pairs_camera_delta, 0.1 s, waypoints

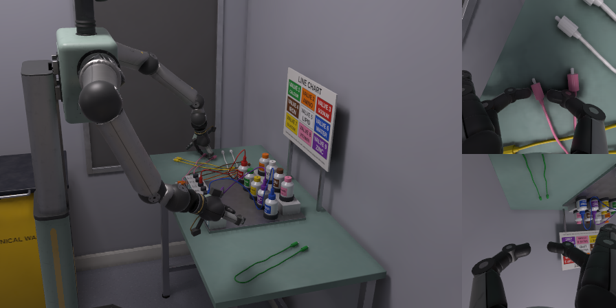R 21 184 1544, 73 27 62, -54 -33 78, 24, tips 0 -22 129, 23 99 132, 0 20 131, -23 102 129. L -131 10 2528, 9 77 63, 68 42 -60, 22, tips 0 21 128, 23 -103 129, 0 -19 131, -23 -103 129. Base. Camera 993, 3 -92 -39

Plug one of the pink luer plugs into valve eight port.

R: position x=+0 y=+0 z=+1 grip=+1 thumb thumb_x=+0 thumb_y=+0 thumb_z=+0 index index_x=+0 index_y=+4 index_z=-4 middle middle_x=+0 middle_y=+0 middle_z=+0 ring ring_x=+0 ring_y=-1 ring_z=+0 | L: position x=+0 y=+1 z=+0 rotation rx=+0.1 ry=+0.2 rz=+0.1 grip=+1 thumb thumb_x=+0 thumb_y=+0 thumb_z=+1 index index_x=+0 index_y=+0 index_z=+1 middle middle_x=+0 middle_y=+2 middle_z=+0 ring ring_x=+0 ring_y=+0 ring_z=+0 | base forward=+1 left=+0 turn_left=+0.0
